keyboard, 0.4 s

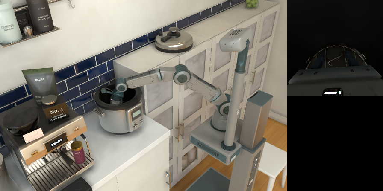R -273 1058 1370, -42 91 -2, -6 -1 100, 69. Camera 1144, -3 56 83, 100 6 0

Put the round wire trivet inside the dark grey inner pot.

> f19 w1 x10
